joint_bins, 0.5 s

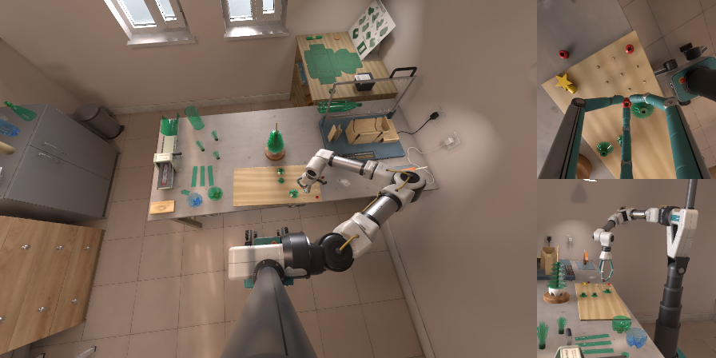R joints 88 62 -115 111 -102 66 110, 401 -259 76, 0 0 -100, -53 85 0, 13, tips 0 -12 199, 11 6 199, -12 7 199. Torso joints 415. Base. Camera 41 -14 1155, 37 -2 -93, -7 -100 -1

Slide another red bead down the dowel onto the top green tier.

153 100 144 98 164 155 117 0 128 128 128 128 128 128 128 128 128 128 128 128 128
